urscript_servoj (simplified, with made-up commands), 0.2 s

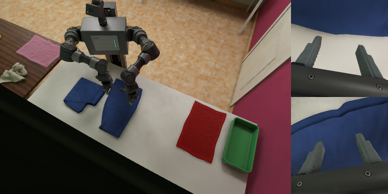R joints 116 -8 -111 82 -69 30 109, 510 36 128, -1 0 -100, -95 31 1, 59. L joints 118 20 -124 80 -71 30 -150, 606 232 137, 0 0 -100, -89 46 0, 65. Torso joints 624. Base. Camera 1158 307 1272, -45 2 -89, 2 100 1
right: servoj([2.0289, -0.1363, -1.9453, 1.4319, -1.1990, 0.5203, 1.8943])
right: rq_move(118)
left: servoj([2.0557, 0.3405, -2.1706, 1.3961, -1.2308, 0.5228, -2.6124])
left: rq_move(105)
set_torso([0.624])
set_base([0.000, 0.000, 0.0000])

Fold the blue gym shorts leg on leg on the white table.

right: servoj([2.0273, -0.1379, -1.9727, 1.4298, -1.1743, 0.5278, 1.7684])
set_base([0.000, 0.000, 0.0001])
